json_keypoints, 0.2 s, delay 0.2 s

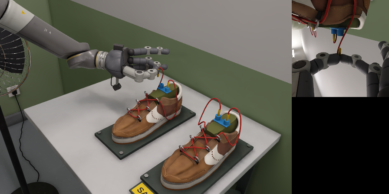R 712 -174 179, 27 -96 -6, 96 27 0, 0, tips 0 -13 158, 30 96 176, 0 8 161, -30 94 176. Camera 36 -491 551, 74 40 -54, 48 -87 3
{"arm": {"points": [680.0, -58.3, 185.8, 702.5, -176.4, 179.0, 721.8, -171.0, 179.0], "thumb": [0.0, -12.9, 158.2], "index": [30.3, 96.0, 176.0], "middle": [0.0, 7.6, 160.8], "ring": [-30.3, 94.2, 175.8]}}

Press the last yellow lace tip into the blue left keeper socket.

{"arm": {"points": [683.5, -70.2, 163.1, 705.9, -188.5, 162.6, 725.2, -183.2, 162.5], "thumb": [0.0, 2.3, 147.9], "index": [30.3, 96.5, 175.9], "middle": [0.0, -18.4, 141.5], "ring": [-30.3, 94.3, 175.8]}}
